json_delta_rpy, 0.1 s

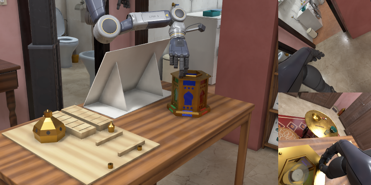R 492 -308 176, 1 -1 -100, 1 -100 1, 1, tips 16 38 123, 22 48 123, 5 61 126, -10 42 56, -22 42 51. L 244 549 355, 0 0 -100, -50 -86 0, 96, tips 15 12 123, 21 -106 124, 4 -106 125, -13 -107 122, -28 -104 102. Base. Camera 283 -1621 553, 3 94 -33, 100 -3 1

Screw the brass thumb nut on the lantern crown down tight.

{"right": {"position": {"x": -0.3, "y": 0.1, "z": 0.4}, "rotation": {"roll": 0.2, "pitch": 0.1, "yaw": 0.7}, "grip": 0.00, "thumb": {"thumb_x": -1.0, "thumb_y": -6.3, "thumb_z": 1.9}, "middle": {"middle_x": 0.4, "middle_y": 6.9, "middle_z": 2.9}, "ring": {"ring_x": 1.1, "ring_y": -0.9, "ring_z": 1.4}}}
